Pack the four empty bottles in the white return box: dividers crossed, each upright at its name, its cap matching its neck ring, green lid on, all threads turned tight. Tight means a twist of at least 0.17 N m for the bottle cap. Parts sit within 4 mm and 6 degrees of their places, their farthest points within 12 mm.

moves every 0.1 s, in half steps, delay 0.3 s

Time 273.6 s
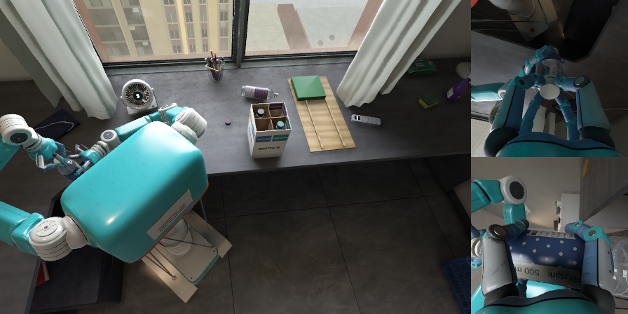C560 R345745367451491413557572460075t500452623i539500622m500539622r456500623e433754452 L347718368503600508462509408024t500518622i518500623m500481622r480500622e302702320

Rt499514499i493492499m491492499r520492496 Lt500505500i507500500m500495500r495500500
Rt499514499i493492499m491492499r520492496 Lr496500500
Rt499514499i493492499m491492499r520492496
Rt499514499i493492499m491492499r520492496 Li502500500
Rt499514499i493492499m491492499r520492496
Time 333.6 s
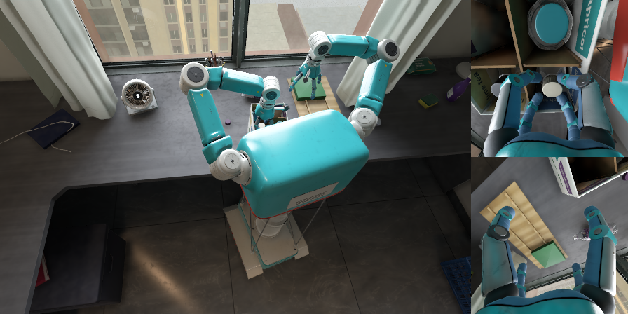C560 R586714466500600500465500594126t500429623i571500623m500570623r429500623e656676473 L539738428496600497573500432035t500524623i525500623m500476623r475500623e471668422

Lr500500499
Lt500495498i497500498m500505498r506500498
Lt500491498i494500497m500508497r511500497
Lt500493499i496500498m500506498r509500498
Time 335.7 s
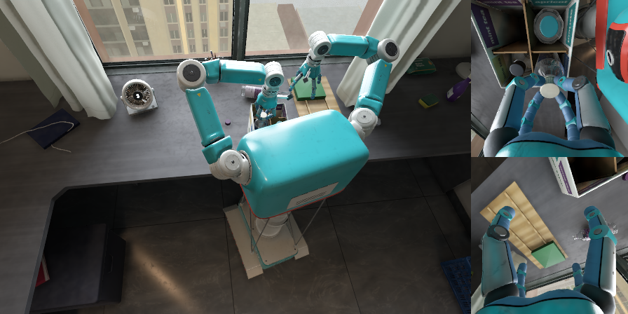C560 R586714466500600500465500594126t500429623i571500623m500570623r429500623e656676473 L539720428497600497573500432026t500519624i518500623m500479623r478500624e470661418

Lm499508497
Lm499508497
Lm499508497
Lm499508497
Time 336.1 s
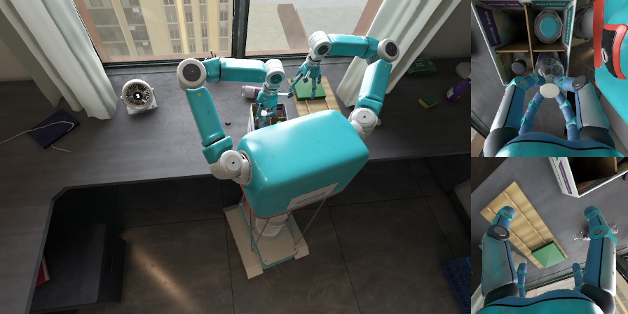C560 R586714466500600500465500594126t500429623i571500623m500570623r429500623e656676473 L539718428496600497573500432026t500519624i518500623m500479623r479500624e470659416

L501500498m498508497
L501508498m498508497
L501518498m498508497
L501534498m498508497
L501548498m498508497
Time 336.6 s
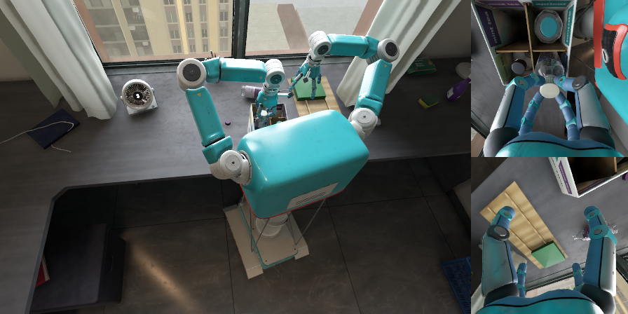C560 R586714466500600500465500594126t500429623i571500623m500570623r429500623e656676473 L539718428496600497573500432026t500519624i518500623m500480623r479500624e470659416

L503552499m498508497
L501548498i495500498m498508497
L501536498m498508497
L501526498m498508497
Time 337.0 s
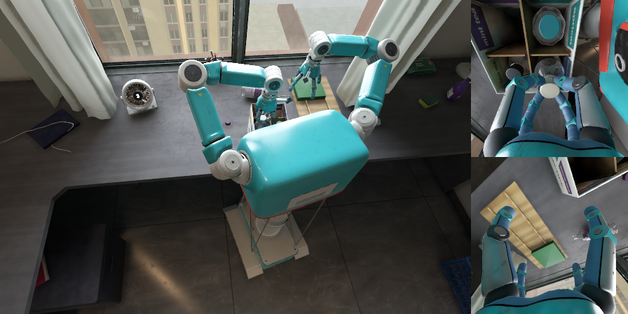C560 R586714466500600500465500594126t500429623i571500623m500570623r429500623e656676473 L539727428496600497573500432026t500519624i518500623m500480623r479500624e470663419

L501520498m498508497
L501516498m498508497
Lm498508497
L501500498m498508497
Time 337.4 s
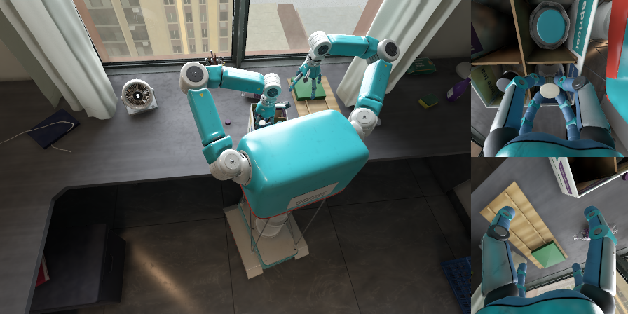C560 R586714466500600500465500594126t500429623i571500623m500570623r429500623e656676473 L539735428496600497573500432026t500519624i518500623m500480623r479500624e471667421

Lm498508497
Lm498508496
Lm498508496
L499500497m498508497
L499502497m498508497
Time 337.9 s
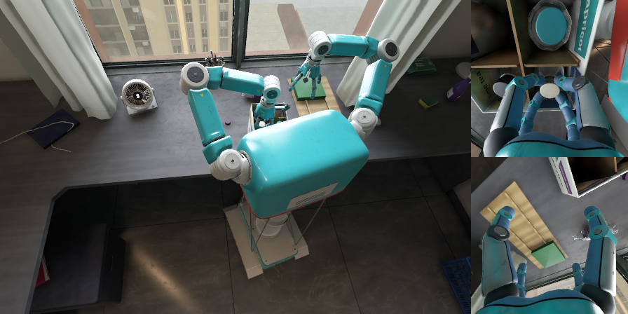C560 R586714466500600500465500594126t500429623i571500623m500570623r429500623e656676473 L539737428496600497573500432026t500519624i518500623m500480623r479500624e471668422

L500504500m498508497
L500504500m498508497
L501504498m498508497
Lm498508497
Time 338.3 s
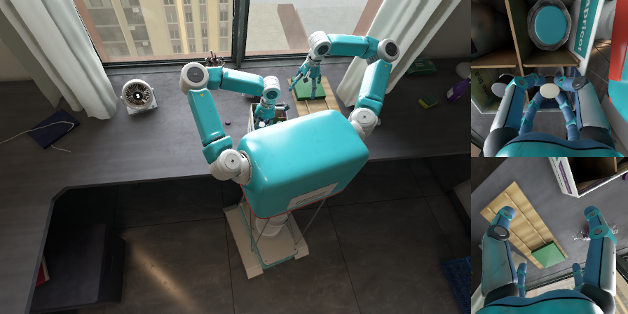C560 R586714466500600500465500594126t500429623i571500623m500570623r429500623e656676473 L539737428496600497573500432026t500519624i518500623m500480623r479500624e471669422

L501498498m498508497
Lm498508497
Lm498508497
Lm498508497
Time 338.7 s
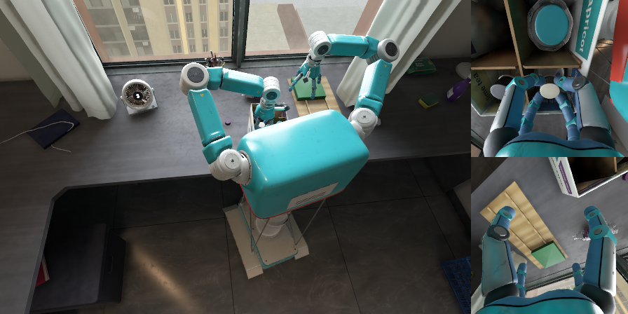C560 R586714465500600500465500594126t500429623i571500623m500570623r429500623e656676473 L539738428497600497573500432026t500519624i518500623m500480623r479500623e471669422

Lm498508497
Lm498508497
Lt500495498i496500499m498506498r508500497
Lt500498499i499500499m499502499r503500499
Lt500501500i501500500m500499500r499500500
Lt500502500i502500500m500498500r498500500
Lt500503500i503500500m500497500r497500500
Lt500504500i504500500m500496500r496500500
Lt500505500i505500500m500496500
Lm500499500r499500499
Lt500501499
hold
Lr501500500
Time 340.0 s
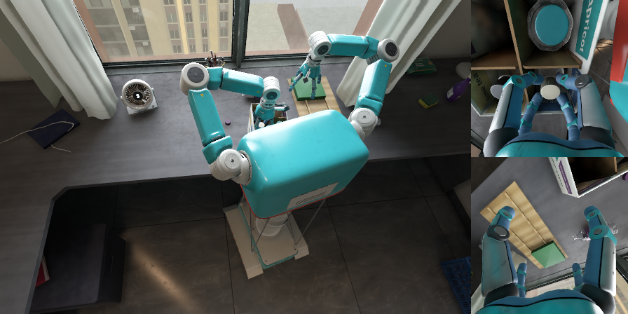C560 R586714466500600500465500594126t500429623i571500623m500570623r429500623e656676473 L539738428496600497573500432035t500524624i522500623m500475623r474500624e471669422

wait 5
L501490498
L501480498
L501468498
L501460498
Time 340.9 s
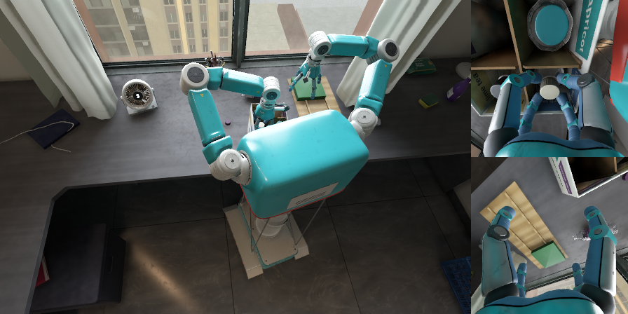C560 R586714466500600500465500594126t500429623i571500623m500570623r429500623e656676473 L539738428496600497573500432036t500525623i524500623m500475623r475500623e471669422

L499450497
L501442498
L501452498
L501468498
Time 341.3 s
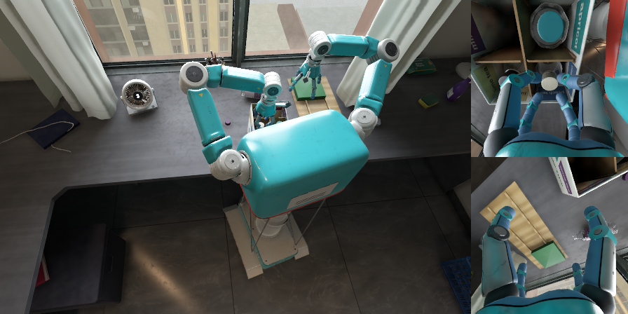C560 R586714466500600500465500594126t500429623i571500623m500570623r429500623e656676473 L539731428496600497573500432036t500525623i525500623m500475623r475500623e470667421

hold
L500494500
hold
hold
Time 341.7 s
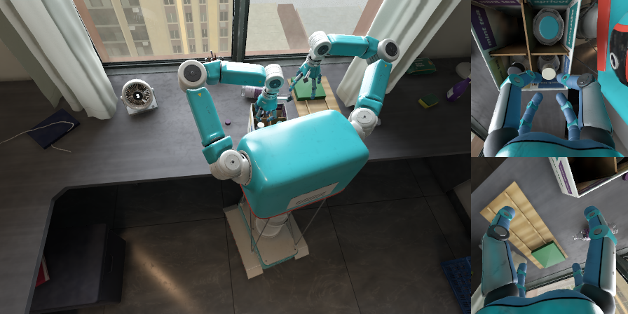C560 R586714466500600500465500594126t500429623i571500623m500570623r429500623e656676473 L539723428496600497573500432036t500525623i525500623m500475623r475500623e470662419

R497496505 L497482501500498500500t500505500i505500500m500495500r496500500
R490494513500498500500 L493462505502492501500t500513500i513500500m500487500r487500500
R483496527500496500500 L484436516502484501500t500517500i517500500m500483500r483500500
R473504540500494500500 L475416527503474499500i514500500m500486500e486464467
R466518552500492500500 L460418542503460499500t500507500e481466464
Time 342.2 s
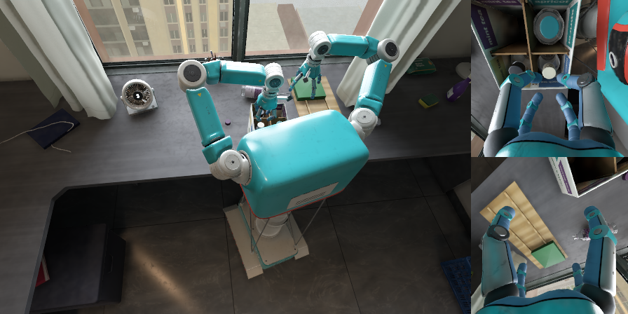C560 R586714466500600500465500594126t500429623i571500623m500570623r429500623e656676473 L539721428496600497574500432038t500526623i525500623m500475623r475500623e470662418

R463530557500492500500 L449438554502448501500e480478470
R462538559500492500500 L442476562502440501500
R463544557502492501500 L442512562503438499500
R464546556502492501500 L445546561503440499500
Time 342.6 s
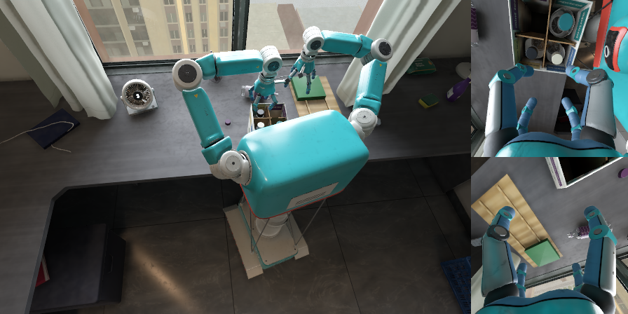C560 R580716475500600500461500592126t500429623i571500623m500570623r429500623e651679476 L533706434497600498586501448069t500542623i541500623m500459623r459500623e467655412

R465550554500492500500 L446568559504440500500
R466552552502490501500 L451584555503444502500
R469554551502492501500 L455594548502450501500e483538514
R470554550502492501500 L460600542503456499500e487542518
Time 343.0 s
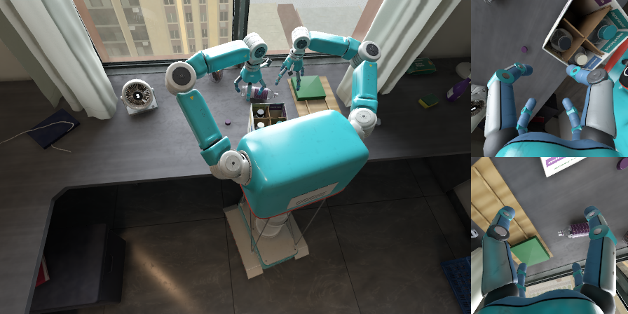C560 R572725488500600500456500590126t500429623i571500623m500570623r429500623e643685479 L521708448499600498600501491071t500542623i542500623m500458623r458500623e461657410

R469556547500492500500 L465602538503460499500e487546518
R469556547500492500500 L470606533503464499500
R470558545502492501500 L472608530503466499500
R471558543502494501500 L475608527503470499500
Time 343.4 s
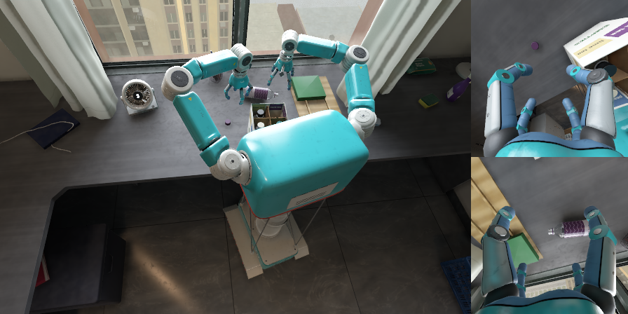C560 R565737499500600500450500587126t500429623i571500623m500570623r429500623e635692481 L511728459499600499595501530072t500542623i542500623m500458623r458500623e457666413

R474556543502494501500 L478608522502474501500
R477552537500494500500 L480606519500478500500
R482542529500494500500 L485598514501482498500
R486528520 L491572508503488499500
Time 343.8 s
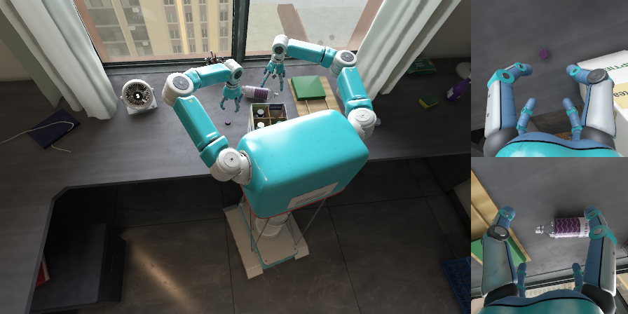C560 R558751510500600500445500584126t500429623i571500623m500570623r429500623e625699482 L505752467500600500584500554072t500542623i542500623m500458623r458500623e456678418

R494516510503498499500 L495544504502492501500
R498506503 L499518502
hold
hold
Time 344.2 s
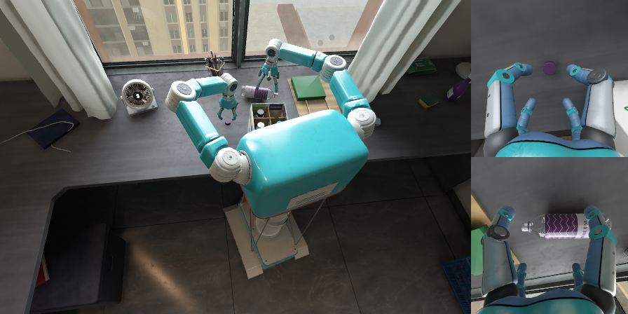C560 R554761517500600499442500582126t500429623i571500623m500570623r429500623e617705481 L501773470500600500576500565072t500542623i542500623m500458623r458500623e456690421

hold
hold
hold
R494506499t500505500i495500500m500495500r505500500 L501506498t500495500i495500500m500505500r505500500
R485516503 L501518498e508506507
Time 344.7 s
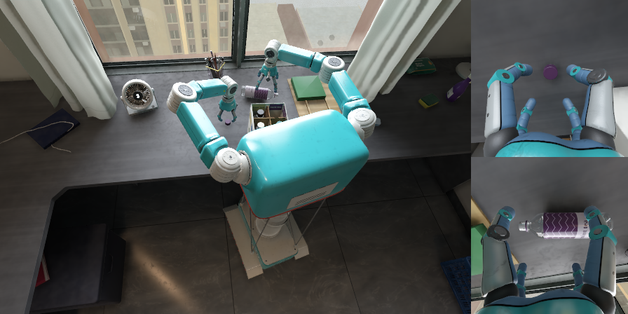C560 R553762518500600500442500581126t500429623i571500623m500570623r429500623e616705481 L501776471500600500575500566072t500542623i542500623m500458623r458500623e457692422

R473536508t500505500m500495500 L502534497t500495500i495500500m500505500r505500500
R464550512499498502500t500503500i496500500m500497500r503500500 L503542499t500495500i495500500m500505500r505500500
R466560508t500501501i496500501m500495501r504500501 L504542497t500495500i495500500m500505500r505500500
R474560506500498500500t500510502i482500502m500482502r518500502 L501534498t500495500i495500500m500505500r505500500
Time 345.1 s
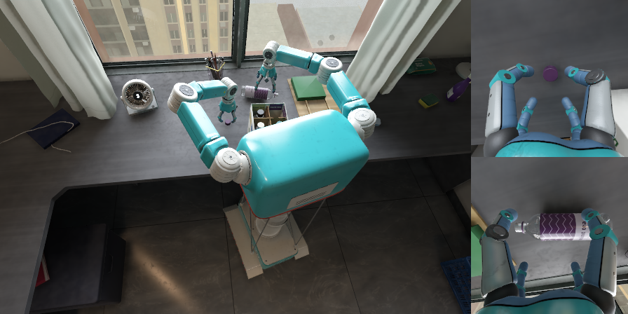C560 R551765519500600500442500581119t500434623i566500623m500566623r434500623e614707481 L501779471500600500575500566064t500538623i539500623m500461623r461500623e457693422

R486556504t500501501i496500501m500496501r504500501 L501524498t500495500i495500500m500505500r505500500
R496550500t500512501i482500501m500483501r517500501 L501518498t500495500i495500500m500505500r505500500
R498542499t500496498i508500498m500509498r492500498 L501510498t500495500i495500500m500505500r505500500
R501536498i509500498r491500498 Lt500495500i495500500m500505500r505500500
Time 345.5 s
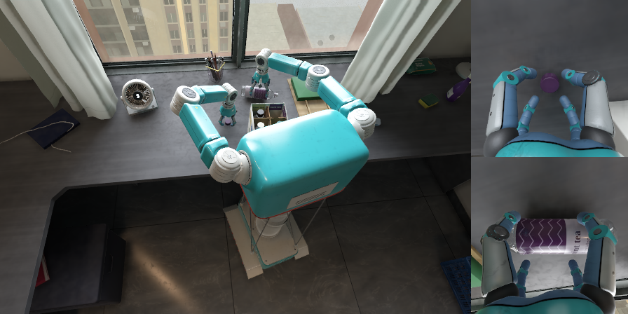C560 R544778520500600499441501581103t500440625i557500625m500556625r443500625e602714476 L501788471500600500575500566053t500533623i534500623m500466623r467500623e459698423

R501526498t500493498i512500497m500512497r488500497 Lt500495500i495500500m500505500r505500500
R501516498i506500499m500506499r494500499 Lt500495500i495500500m500505500r505500500
R501508498t500499500i502500500m500502500 Lt500495500i495500500m500505500r505500500
R501500498 Lt500495500i495500500m500505500r505500500
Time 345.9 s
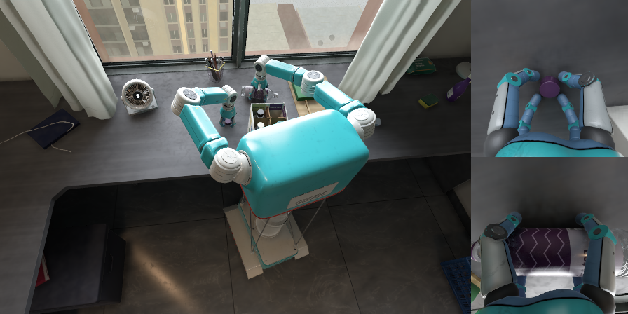C560 R544788521500600499441500581109t500438623i560500624m500560624r440500624e597719473 L501790471500600500575500566042t500527623i528500623m500472623r472500623e460700424

Ri499500500r501500500 Lt500495500i495500500m500505500r505500500
Lt500495500i495500500m500505500r505500500
Lt500499500i494500500m500503500r505500500
Lt500501500i500500499m500500499r505500500
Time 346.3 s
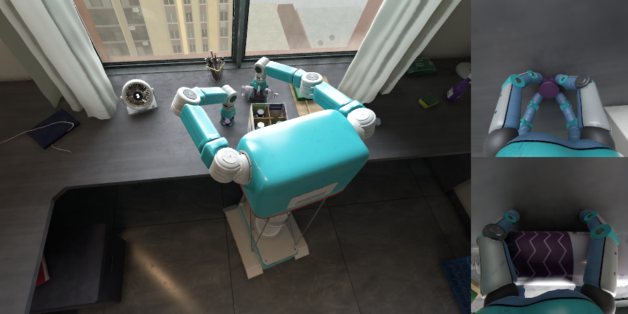C560 R544790521500600500441500581115t500436623i564500623m500564623r436500623e596721472 L502790471500600500575500566030t500521623i523500623m500477623r478500623e460700424

Rt500504500i496500500m500496500r504500500 Lt500493497i490500496m500510496r509500496
Rt500505500i495500500m500495500r505500500 Lt500483491i477500487m500523488r521500488
Ri495500500m500495500r505500500 Lt500477487i469500481m500531482r528500481
R501498498500502500500t500503500i495500500m500495500r505500500 Lt500482490i474500485m500525486r523500486
Rt500502500i495500500m500495500r505500500 Lt500483491r522500487
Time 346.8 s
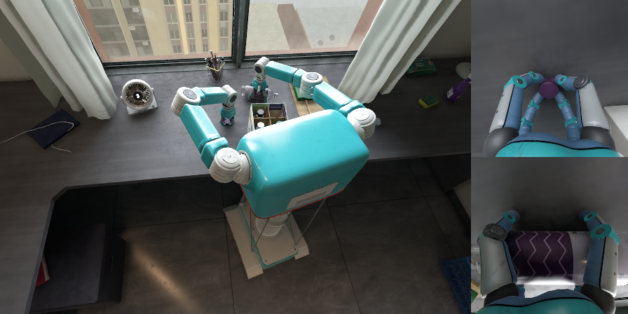C560 R544790521500600500441500581113t500437623i563500623m500563623r438500623e596720472 L502790471500600500575500566028t500520623i521500624m500479623r481500624e460700424

Rt500502500i495500500m500495500r505500500 Lr521500488
Rt500503500i495500500m500495500r505500500
Rt500504500i495500500m500495500r505500500
Rt500504500i495500500m500495500r505500500
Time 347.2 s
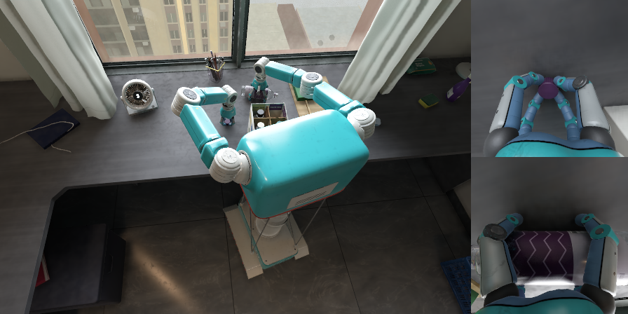C560 R544790521500600500442500581101t500442623i556500623m500556623r445500623e596721472 L501790471500600500575500566024t500518623i520500623m500480623r483500622e460700424

Rt500504500i495500500m500495500r505500500
Rt500504500i495500500m500495500r505500500
Rt500499500i495500500m500495500r501500500
Ri495500500m500495500
Ri495500500m500495500r499500500
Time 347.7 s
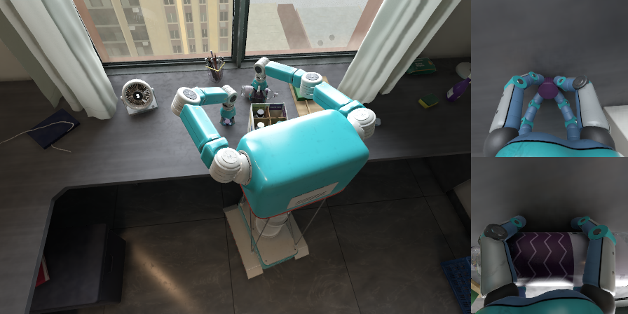C560 R544790521500600500442500581090t500447623i549500623m500550623r451500623e596721472 L502790471500600500575500566024t500518623i520500623m500480623r483500622e460700424

Rt500504500i499500500m500499500r502500500
Rt500511500i491500499m500490499r512500499 Lm501525486
Rt500518499i481500497m500481497r522500497 Lm501525486
Rt500519498i475500494m500474494r527500495 Lm501525486
Ri478500495m500477495r524500496 Lm502525486
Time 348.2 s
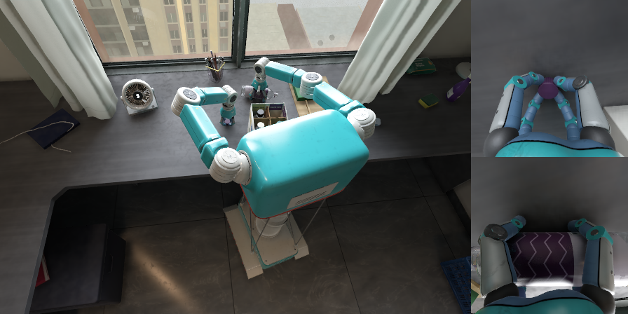C560 R544790521500600500442500581085t500447623i545500623m500545623r452500623e596721472 L502790471500600500575500566024t500518623i520500623m500480623r483500622e460700424

Rt500514499 Lm502525486
Ri481500496m500481496 Lm502525486
R498494499r520500496 L500494500m502525486
R498480499 L500486500m502525486
R499462497 L501472498m502525486
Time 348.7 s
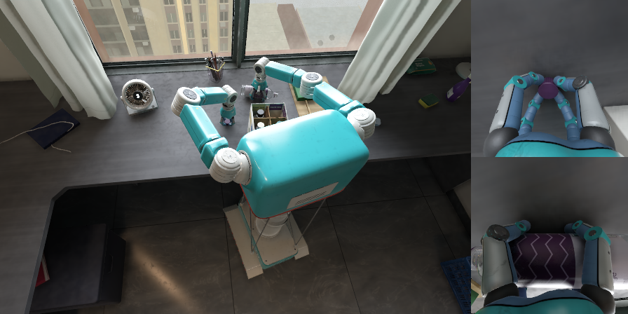C560 R544790521500600500442500581072t500454622i539500622m500539622r458500622e596721472 L502790471500600500575500566024t500518623i520500623m500480623r483500622e460700424

R501432494499504502500e530462524 L501448498m502525486
R499412490494512506500e535450524 L503426499m502525486
R497420477482528511500 L507410499500494500500m502525486
R494442467472542517500 L512404500500486500500m502525486
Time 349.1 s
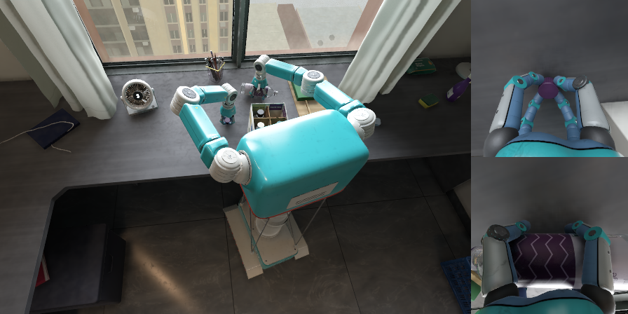C560 R544785521500600499442500581072t500454622i538500622m500539622r458500622e597719473 L501786471500600500575500566024t500518623i520500623m500480623r483500622e459699424

R493458464468546516500 L518402501498480499500m503525486
R492464466466548515500 L522400501497476501500m503525486
R492470466464548512500 L524400502499472502500m503525486
R494472467460546510500 L528402504500466500500m503525486
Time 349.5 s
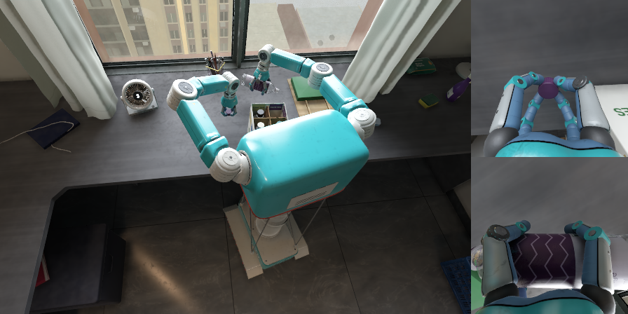C560 R542769515489598486462509592072t500454622i538500622m500539622r458500622e605711478 L503767471500600500570500571024t500518623i520500623m500480623r483500622e458688421

R494476467458544509500 L532404504500460500500m503525486e526444494
R493476468458542506500 L536406504500458500500t501483491m503525486
R494478467455540502500 L539410504500454500500t501483491m503525486
R492478466453540501500 L539416504500450500500t501483491m503525486
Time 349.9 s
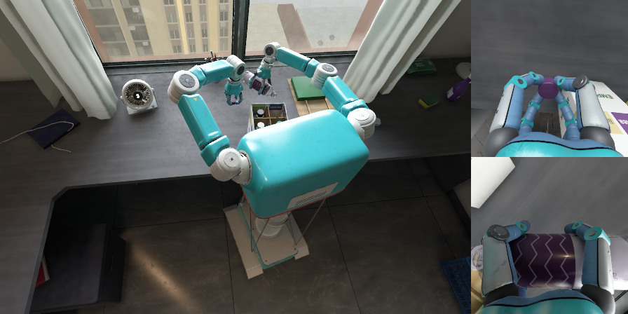C560 R540763508472590466493534594072t500454622i538500622m500539622r458500622e610713479 L509746472500600500552500585024t500518623i520500623m500480623r483500622e461677420

R492480466453538499500m499481497r520500497 L539424504500448500500t501483491m503525486
R492480466452534496500m499481497e517520498 L541432505500448500500t501483491m503525486
R492482466450532495500m499481497e515520497 L541440505500450500500t501483491m504525486
R492482466447530493500m499481496 L539448504500450500500t501483491m504525486
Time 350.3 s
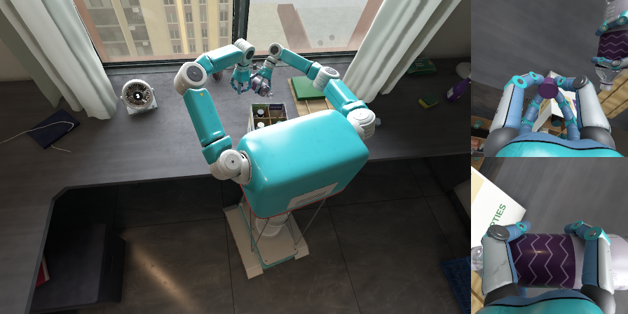C560 R538758500457574448519564575072t500454622i538500622m500539622r458500622e614718479 L517728473500600500519500598024t500518623i520500623m500480623r483500622e468666419

R491482463445528492500m499481496 L541454505500448500500t501483491m504525486
R490484460446524490500m498481496 L539460504500448500500t501483491m504525486
R490482460446520490500m498481496 L539466504500448500500t501483491i473501484m504525486
R490484460444518489500m498481496 L539472504500448500500t501483491m504525486
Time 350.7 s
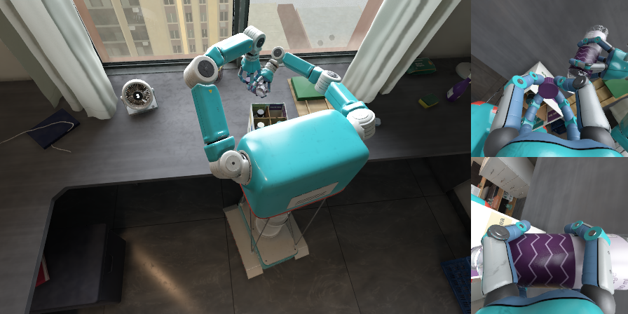C560 R536754493446553434536585539072t500454622i538500622m500539622r458500622e617723478 L526716474500600500480500598024t500518623i520500623m500480623r483500622e477659419

R490484457442516488500m498481496 L538480505502450501500t501483491m504525486
R487482454442512486500m498481496 L536488504502450501500t501483491m504525486
R485480453443508486500m498482496 L535496503500452500500t501483491m504525486
R487482454450504488500m498482496 L530504503501458498500t501483491m504525486
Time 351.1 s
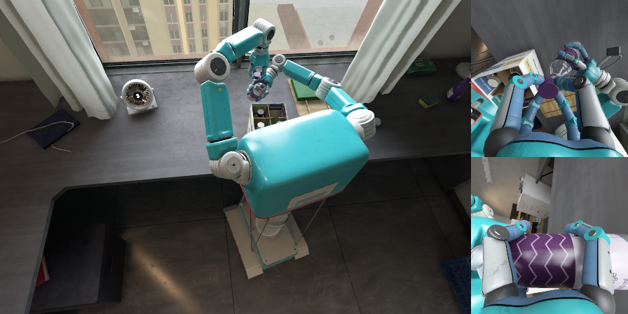C560 R533751484439527426546589495072t500454622i538500622m500539622r458500622e620731476 L534709475500600500444500583024t500518623i520500623m500480623r483500622e487655420

R491486463464502491500m498482496e506538481 L522508501501470498500t501483491m504525486
R494488474476502493500m498482496e503532483 L514506499500482500500t501483491m504525486
R497494485488500498500m498482496e501520489 L505504498t501483491m504525486
R500496496497500501500m498482496e499506497 Lt501483491m504525486e505496498
